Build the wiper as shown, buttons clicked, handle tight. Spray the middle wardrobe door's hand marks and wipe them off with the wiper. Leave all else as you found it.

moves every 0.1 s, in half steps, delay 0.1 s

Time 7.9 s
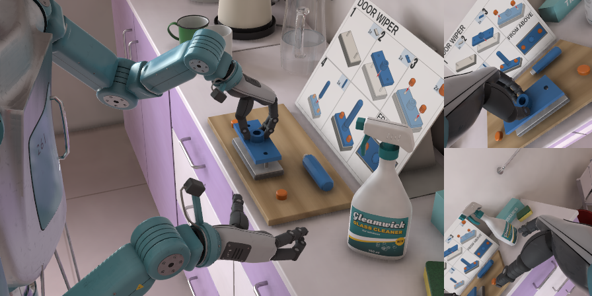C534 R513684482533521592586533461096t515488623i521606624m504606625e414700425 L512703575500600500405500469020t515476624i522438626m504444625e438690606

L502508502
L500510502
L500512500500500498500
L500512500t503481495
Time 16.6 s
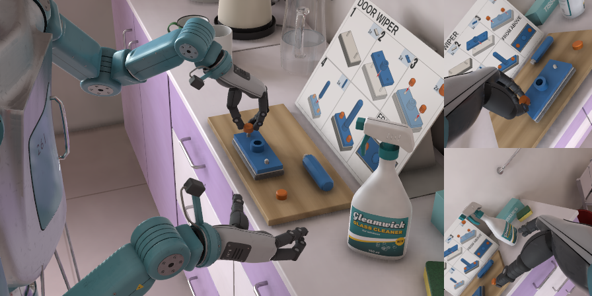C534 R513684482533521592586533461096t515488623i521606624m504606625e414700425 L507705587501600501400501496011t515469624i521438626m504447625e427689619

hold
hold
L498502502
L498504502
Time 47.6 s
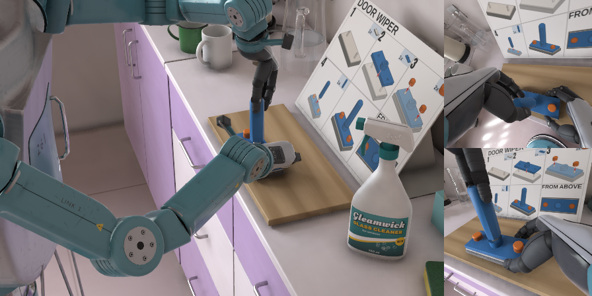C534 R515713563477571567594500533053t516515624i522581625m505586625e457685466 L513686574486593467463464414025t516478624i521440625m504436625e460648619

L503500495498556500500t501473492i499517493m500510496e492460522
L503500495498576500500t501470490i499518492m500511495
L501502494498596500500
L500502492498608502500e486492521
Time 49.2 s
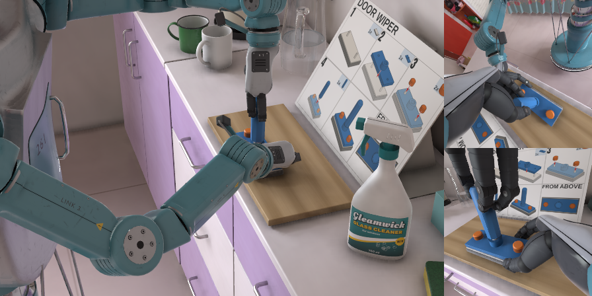C534 R515713563477571567595500533053t517515624i521581626m505586625e457685466 L511686573505594535512465593023t517476624i521440625m503436626e460642622

L496502511504612501500
L498502511504612499500
L500502510504614499500e513484483
L502502510504614499500e510470488
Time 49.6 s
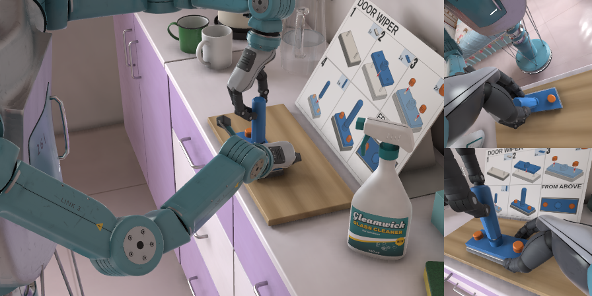C534 R515713563477571567595500532053t517516624i521581625m505586625e457685466 L510686574530594519576465554023t516476624i521440625m503436626e463641617

L505502507502612498500e507462493
L505502505502600498500e505470495
L505502505502582498500t498472491i499518493e504474497
L507500503502554498500e500476500
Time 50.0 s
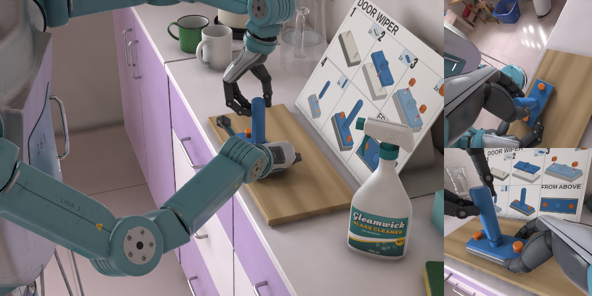C534 R515713563478571567595500532053t516516624i521581625m505586625e457685466 L511686575535593492592464483023t516476624i521440625m503436625e464634616

L504500499502526498500
hold
hold
Lt500479494i499513495m501511496
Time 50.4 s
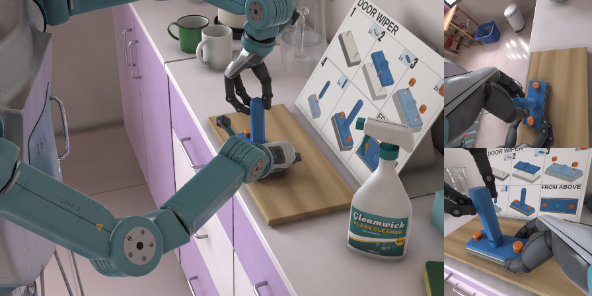C534 R515713563477571567595500532053t516516624i521581625m505586625e457685466 L511686575532594485585465460023t514476624i522441625m503435626e464631616

L504502497500496498500t500493499i499504499m500504499
Rt497518497 L502502498500492498500t500501500i500499500m500499500
L501500496499486496500t500501500i500499500
L499500494499468496500t500501500i500498500m500498500
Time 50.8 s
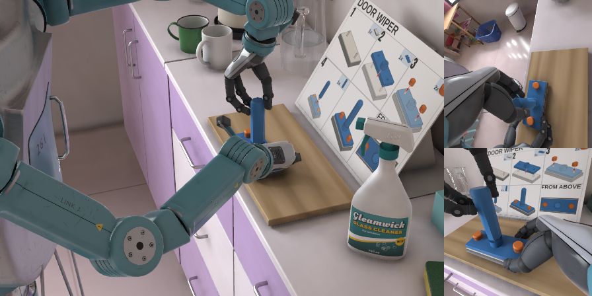C534 R515713563477571567595500532053t516516624i521581625m505586625e457685466 L511686575532594486586465463025t514478624i522440625m503435626e464631616

L499502494500448498500t500502500i500498500m500497500
L499502494500422500500t500505500i500493500m500493500e498502502
L498502490498400500500t501505500i499487500m500492500
L500500490500390500500t501501500i499486500
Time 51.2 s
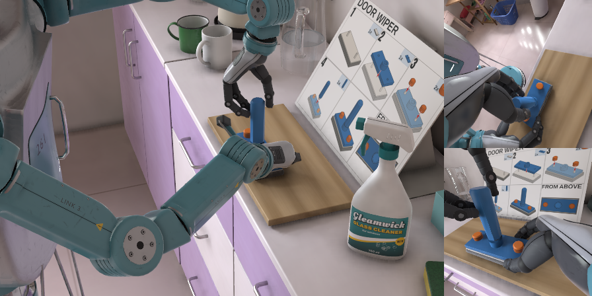C534 R515713563477571567594500533053t516516624i521581625m505586625e457685466 L511687575536593499593464497032t514480624i522436625m503430626e464632616

L500500492500388500500i499491500m501498500e490502514
L503500493500388500500t501498500i499499500e487498519
L503500493500388500500m501501499
L505500493498388500500t500499500i500503500
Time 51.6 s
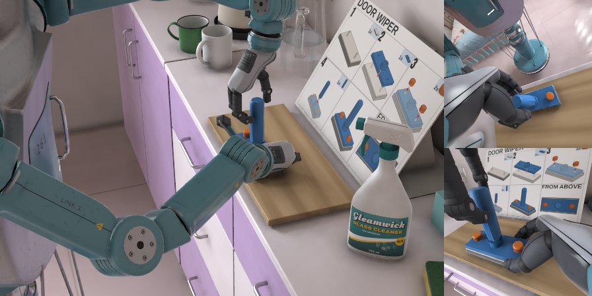C534 R515713563477571567594500533053t515515624i521581625m505586625e457685466 L511686574525593526565463566042t515481624i521423625m504425626e463633619

L507500495498388498500e483494526
L509500496500388500500e482490524
L510500498500388500500e485490519
L508500500500388500500e485490519
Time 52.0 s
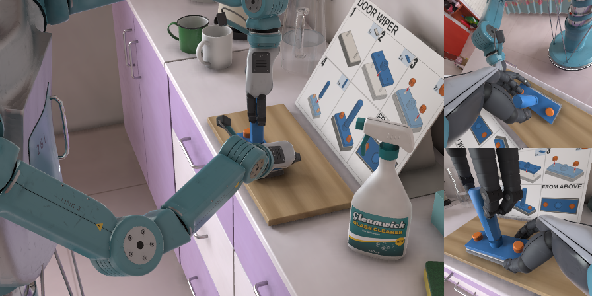C534 R515713563477571567594500533053t515516624i521581625m505586625e457685466 L511686573498593537494463593039t515481624i521426625m505426625e459632623

L508498500498388500500e487488517
L509500502498388500500e490490512
L507500505500388498500e493488507
L505500507500388498500
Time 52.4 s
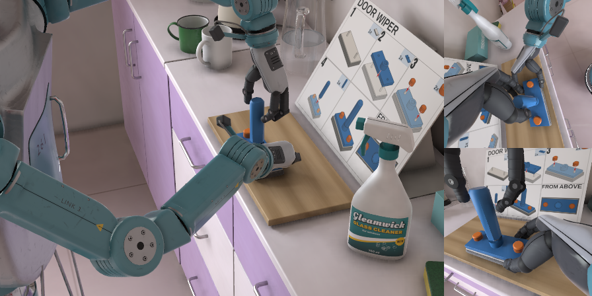C534 R515713563477571567594500533053t516515624i521581626m505586625e457685466 L512686573471593523428463558039t515480624i521426625m505426625e457630626

L505500507500386500500
L503502507500386500500
L502500508500388500500e506490491
L500500508500388500500e510486486
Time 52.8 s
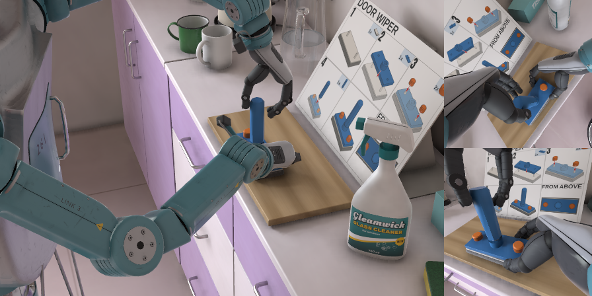C534 R515713563477571567594500533053t516515624i521581626m505586625e457685466 L513687573464593494408464485039t515480624i521426625m505426625e457628626

L500500508500388500500
L497502507500388500500
L495500507500388500500
L493500505500388500500e518500476
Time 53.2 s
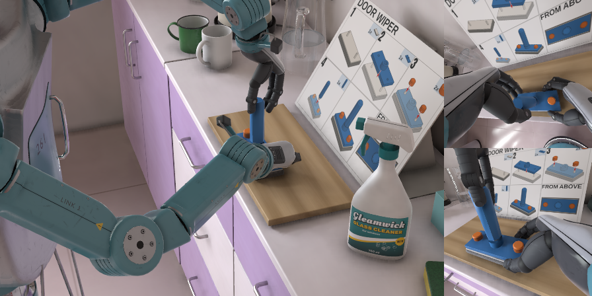C534 R515713563477571567594500533053t516515624i521581626m505586625e457685466 L513686574480593469449463422039t515481624i521426625m505426625e459627623

L493500503500390500500e514498479
L494500501502408500500
L494500501502432500500
L498500500500462500500
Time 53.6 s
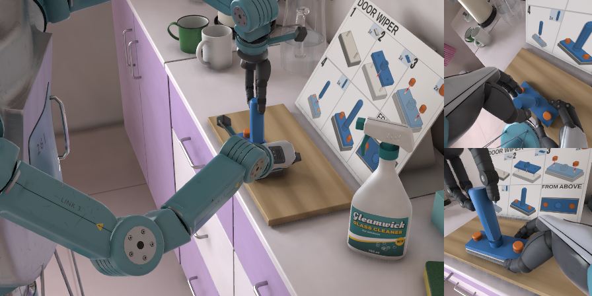C534 R515713563477571567594500533053t515515624i521581626m505586625e457685466 L512686575507593464519464409039t515481624i521426625m505426625e462627619

L500500500
hold
hold
Lt500497500i500503500m500502500
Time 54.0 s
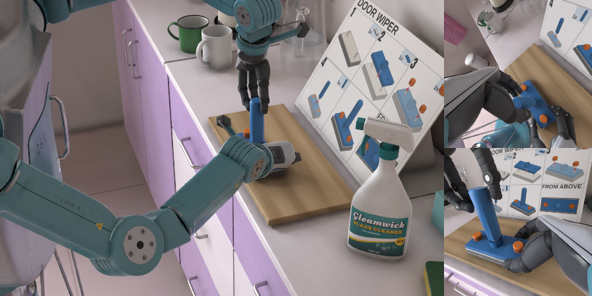C534 R515713563477571567594500533053t515515624i521581626m505586625e457685466 L512686575513593466534464413039t515481624i521426625m505426625e463628618

Lt500495500i500505500m500504500
hold
Lt500496500i500505500m500504500
Rt499518497m500494500 Lt500501500i500505500m500504500
Li500505500m500504500
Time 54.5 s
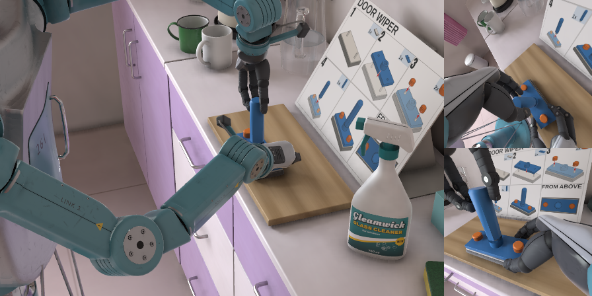C534 R515713563477571567594500533053t515515624i521581626m505586625e457685466 L512686575513593466533464413031t515477625i521432625m505430625e463628618

Li500505500m500504500
Li500505500m500504500
Lt500494499i500503499m500501500
Lt501483496i499508497m500503498
Lt502474493i499513495m500506497
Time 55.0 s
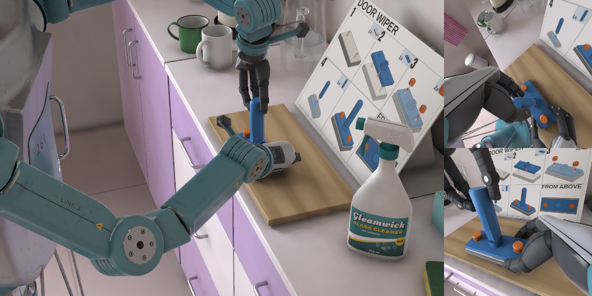C534 R515713563477571567595500533053t516515624i521581626m505586626e457685466 L512686575513593466533464413027t515478624i521437625m505434625e463628618

Lt503473492i499516494m500508497
Lt503473492i499517494m500510497
L500500500500504500500
L502500500500510500500
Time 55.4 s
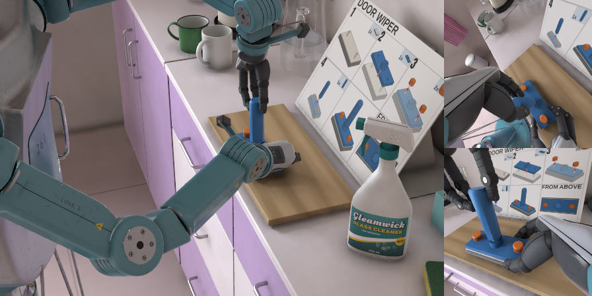C534 R515713563477571567594500533053t516515624i521581626m505586626e457685466 L512686575513593467533464413024t515475624i521438625m504434625e463628618

L502502500498518500500
L502502500498530500500t502473491m501510496
L504502499498548500500t501472490i500518493
L506502499500564500500m501510496
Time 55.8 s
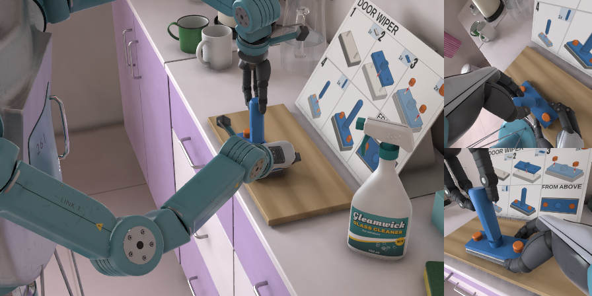C534 R515713563477571567594500533053t516515624i521581626m505586626e457685466 L512686575506593465517464408024t516475624i521438625m504434625e463628618

L508502498500584498500i499518493e489492516
L507502497498600498500e486492521
L505502495498608500500e481496526
L503502495498610500500
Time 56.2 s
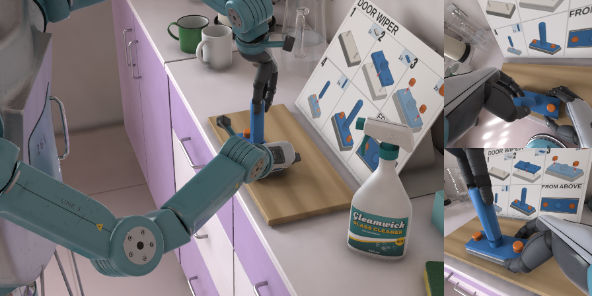C534 R515713563477571567594500533053t516515624i521581626m505586626e457685466 L513687574484593468458464417023t516475624i522439625m504434625e461627621

L501502494498610500500
L501502494498608500500
L499502494498608502500e487502517
L497502494498610502500
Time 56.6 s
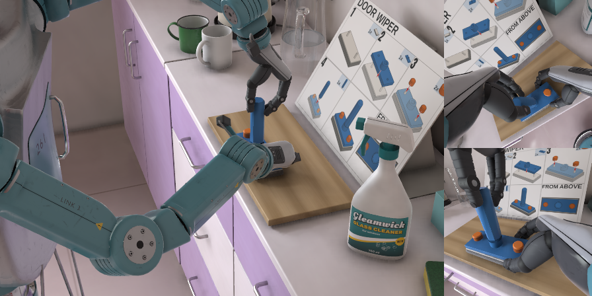C534 R515713563477571567594500533053t516515624i521581626m505586626e457684466 L513687573466593490410464474023t516474624i522439625m504434625e458628625

L495502495498610502500
L495502497498608502500
L493502497500608502500e500508500
L494502499500610502500t499473490m501511495
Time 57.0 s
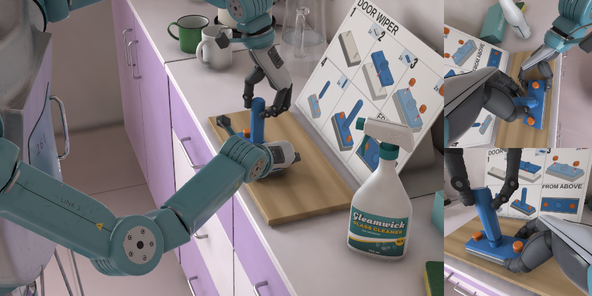C534 R515713563477571567594500533053t517515624i521581626m505586626e457685466 L512687572469593518419464547023t516474624i522439625m504434625e457629627

L492502500500610502500
L492502502500608502500
L493502503500608502500e515506481
L493502503502610502500e516502479
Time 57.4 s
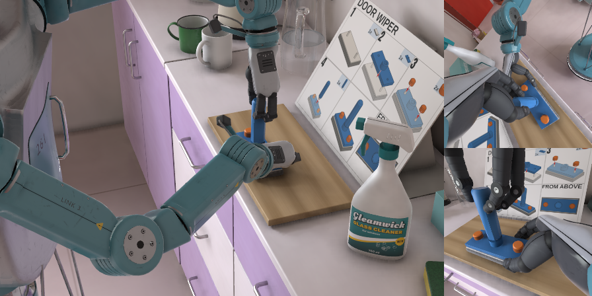C534 R515713563477571567595500533053t517516624i521581626m505586626e457685466 L511687573493594535478465591023t515474624i522439625m504433625e458632625

L493502505502610502500e518504476
L495504507502610502500e517504474
L495504507502610502500
L497502507504608499500
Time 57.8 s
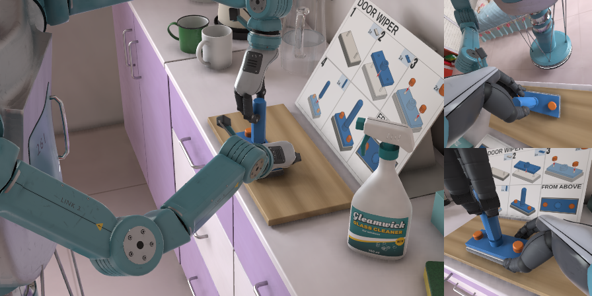C534 R515713563477571567595500532053t517516624i521581626m505586626e457685466 L510687574520594529551465578023t515474624i522439625m504433625e461633621

Rt496518497 L500502508504608499500
L502502508502610500500e511494484
L503502507502610500500e510490486
L505502507502606498500e506492491
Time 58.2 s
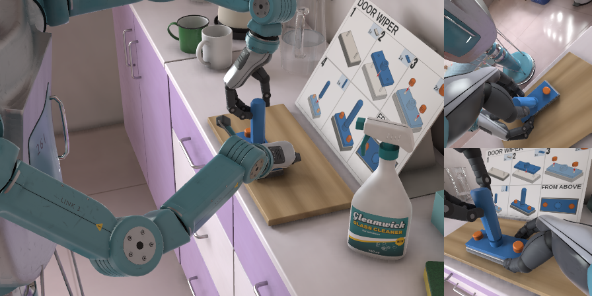C534 R515713563477571567595500532053t516516624i521581626m505586626e457685466 L511687575535593505592464517023t515474624i521439625m504433625e464633617

L505502503502590498500e503494495
L504502501502568498500
L504502499502536498500
L502502500502512500500
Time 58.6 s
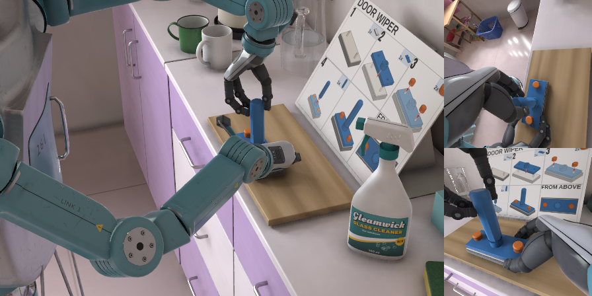C534 R515713563477571567595500532053t516516624i521581626m505586626e457685466 L511687575533593485586464463023t514474624i521439625m504433625e464631616

hold
L502502498500500498500
Lt501479494i499513496m500509497
Lt500493499i500504499m500503499
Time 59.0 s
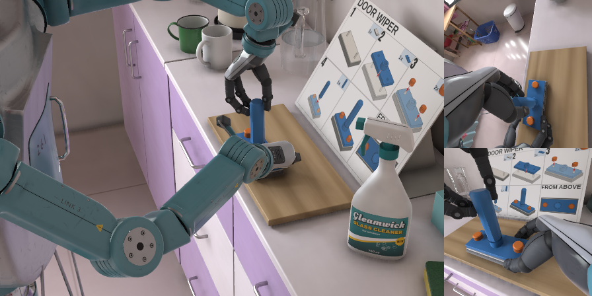C534 R515713563477571567595500532053t516516624i521581626m505586626e457685466 L511687575532594485585465460023t514474624i521439625m504433625e464631616

L500502498500496498500t500501500i500499500m500499500
L500502498500492498500t500501500i500499500
L500502498498484500500t500501500i500498500m500498500
L499500496498468500500t500501500i500498500m500497500
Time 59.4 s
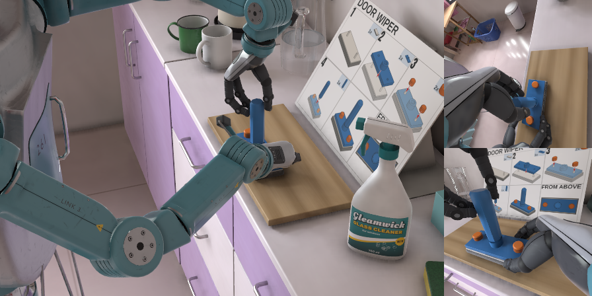C534 R515713563477571567595500532053t515516624i521581626m505586626e457685466 L511687575533593486586464464027t514477624i522437625m504432625e464631616

L499500494500448500500t500505500i500492500m500494500
L498500492500422500500i499489500m500494500e496502503
L498502492500400500500t500503500i499489499m500497500e497500505
L499502494500390500500t501500500i499495500e496502509
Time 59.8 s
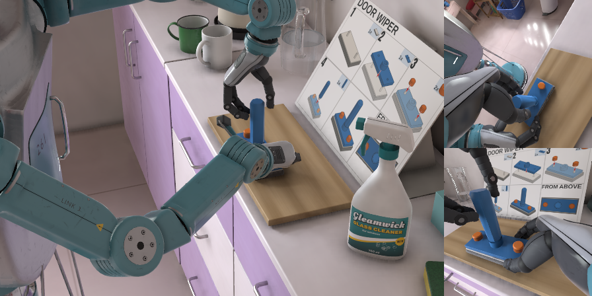C534 R515713563477571567595500533053t515516624i521581626m505586626e457685466 L511687574536593502593464506039t514481624i521428625m504426625e464632616

L500502492500388500500i500500501
L502500491500388500500
L503498493500388500500i500502500
L505498493500388500500e484494523
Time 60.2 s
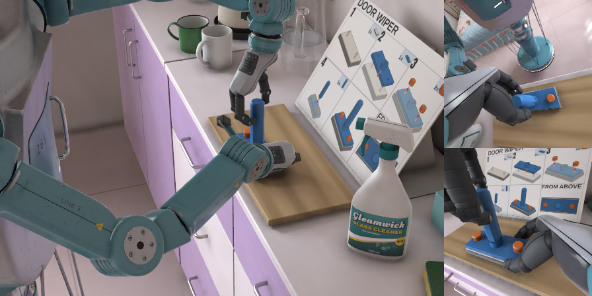C534 R515713563477571567595500533053t515516624i521581626m505586626e457685466 L511687574525593526565464567040t515480624i521425626m504426625e463633619

L507500495500388500500
L509500496500388500500
L508500498498388498500e482490524
L508500500498388498500e484486521
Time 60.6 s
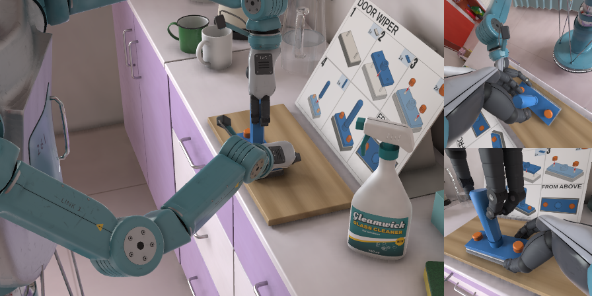C534 R515713563477571567595500533053t515516624i521581626m505586626e457685466 L511687573494593536485463592039t515480624i521427625m504426625e460632623

L509500502498388500500e489488514
L509502502500388500500e492490510
L507500505500388500500e493488507
Rt499518497m500493499 L507500505500388498500
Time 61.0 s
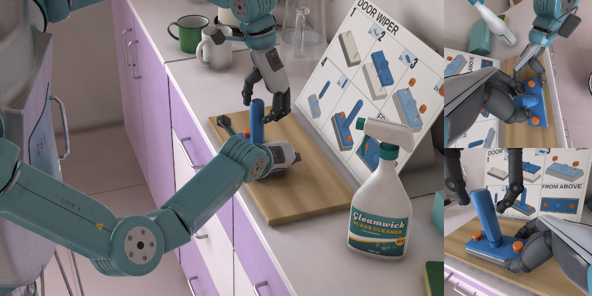C534 R515713563477571567595500533053t515516624i521581626m505586626e457685466 L512687573469593520422463550039t515480624i521427625m504426625e457630626

L505500507500388500500
L503500507500388500500
L502500508500386498500e506488491
L500500508500386498500e510488486
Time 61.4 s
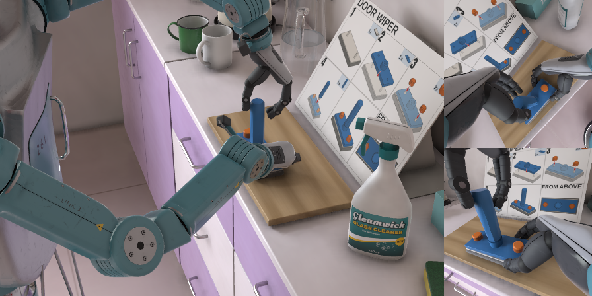C534 R515713563477571567594500533053t516516624i521581626m505586626e457685466 L513687573465593491410463476039t515480624i521427625m504426625e457628626

L498500509500388500500e515494481
L497500507500388500500e516500479
L495500507500388500500
L493500505500388500500
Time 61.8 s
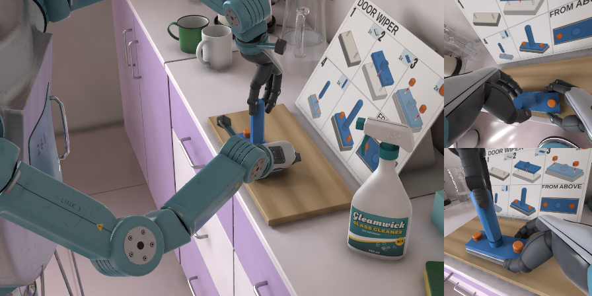C534 R515713563477571567594500533053t516515624i521581626m504586626e457685466 L513687574484593468458464417039t515480624i521427625m504426625e460627623

L493502503500392500500e514502479
L494500501500408500500
L496500501500432500500
L498502500500462500500
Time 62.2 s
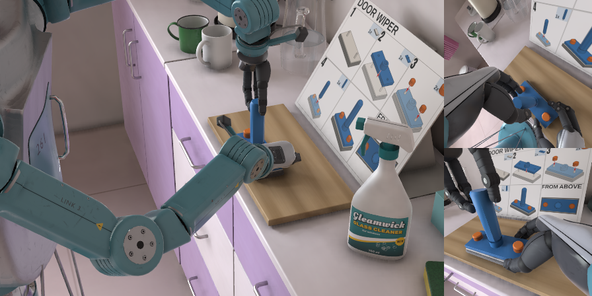C534 R515713563477571567594500533053t516516624i521581626m504586626e457684466 L512687575510593465524463410039t515480624i521427625m504426625e462628619

L500500500
hold
hold
Lt500498500i500503500m500502500
Lt500496500i500505500m500504500
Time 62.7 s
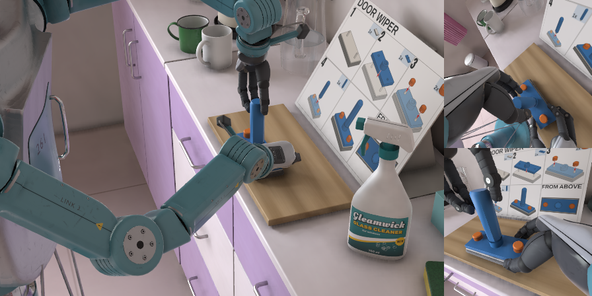C534 R515713563477571567594500533053t516516624i521581626m504586626e457684466 L512687575513593466533464413039t515480624i521427625m504426625e463628618

Lt500496500m500504500
Lt500496500i500505500m500504500
Lt500501500i500505500m500504500
Li500505500m500504500
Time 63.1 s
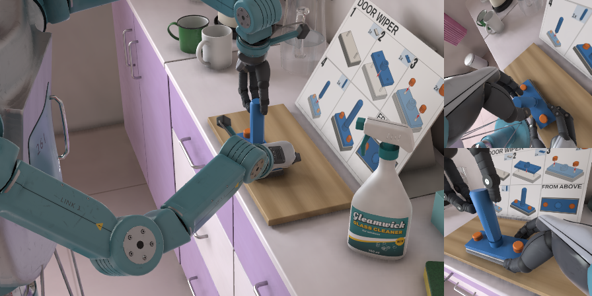C534 R515713563477571567594500533053t516516624i521581626m504586626e457684466 L512687575513593466533463413030t515477624i521433625m504431625e463628618

Li500505500m500504500
Li500503500m500504500
Lt500494499i500503499m500501500
Lt501483497i500509497m500503499
Lt502474493i499514494m500506497
Lt502474492i499516494m501508496
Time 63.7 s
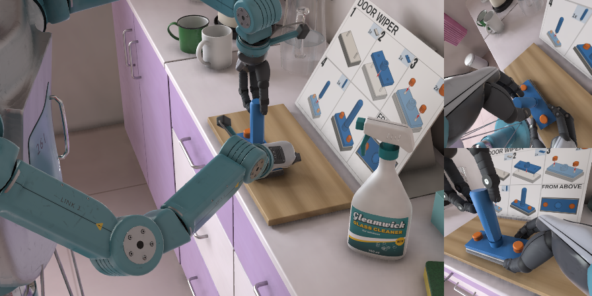C534 R515713563477571567594500533053t516516624i521581626m504586626e457684466 L512687575513593466533464413026t515477624i521437625m504434625e463628618

Lt501478494i499515495m501509497
L500500500500504500500t501481495i500513496
L500500500500510500500t501479494i499514496
L502500500500518500500t502476493i499515495m500510497
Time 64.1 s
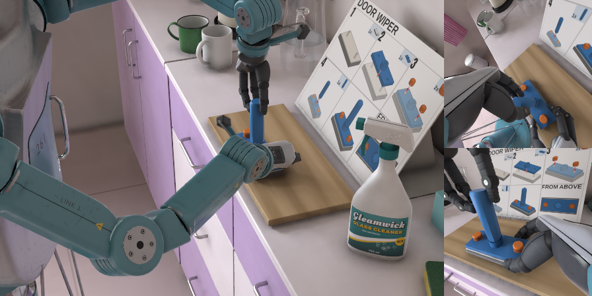C534 R515713563477571567594500533053t516515624i521581626m505586626e457684466 L512687575513593466533464413024t516475624i521438625m504434625e463628618

L504502499498530500500t502473491i499517494m500511496
L504502499498548500500t502471491i499518493
L506502499498564500500t502471490
L507502497500584500500e489492516
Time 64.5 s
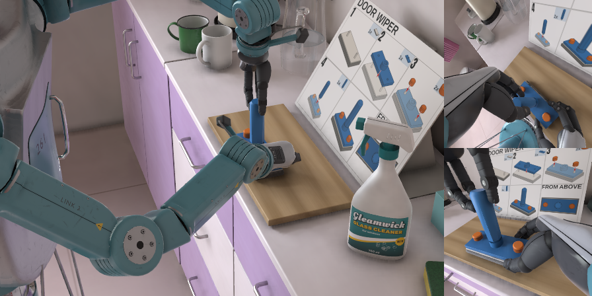C534 R515713563477571567594500533053t516515624i521581626m505586626e457684466 L512687575504593464512464407024t516475624i522439625m504434625e462628619

L507502495498600498500e486490521
L505502495498608500500e481496526
L503500493498610500500
L501502494498610500500
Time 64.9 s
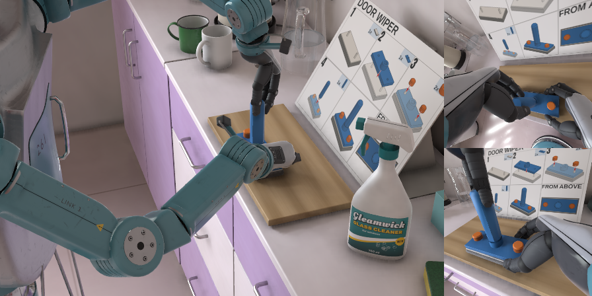C534 R515713563477571567594500533053t516515624i521581626m505586626e457685466 L513687574480593470449464421023t516475624i521439625m504434625e460627622

L501502494498610500500e484504521
L499502494498610502500
L497502494498608502500
L495502495498608500500
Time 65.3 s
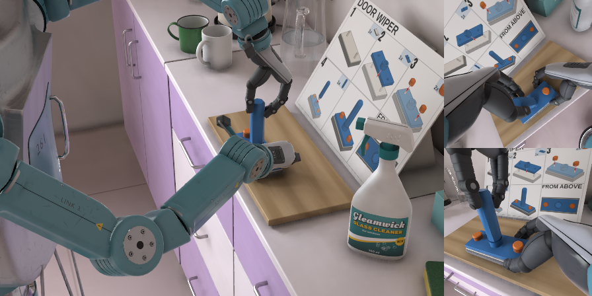C534 R515713563477571567594500533053t516515624i521581626m505586626e457685466 L513687573465593494408464483023t516475624i521438625m504434625e457628626

L493502497500608500500t500472490m501512495e497506505
L494502499500610502500
L494502499500610502500
L492502500500608502500
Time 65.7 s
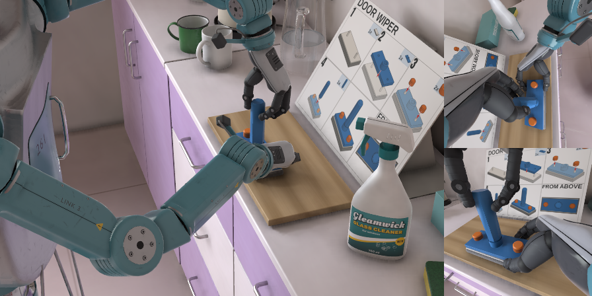C534 R515713563477571567594500533053t517515624i521581626m505586626e457685466 L512687572472593522424464555023t516475624i521438625m504434625e457630627

L492502502500608502500e511508486
L493502503502610502500e518504478
L493502505502610502500e518506476
L493502505502610502500e519506474
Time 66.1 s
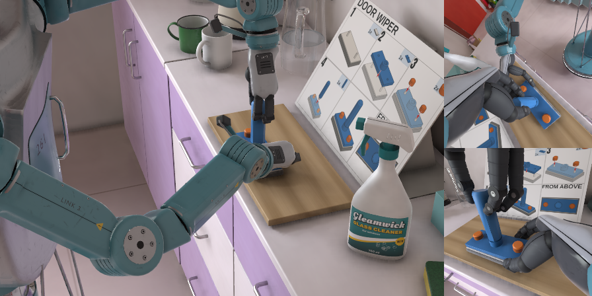C534 R515713563477571567595500533053t517516624i521581626m504586626e457685466 L511687573497593535488465593023t516475624i521438625m504434625e459632624

Rt496518497 L495502507502608502500e517504474
L495502507502608502500
L498502509504610501500
L500502508504610499500e514496479
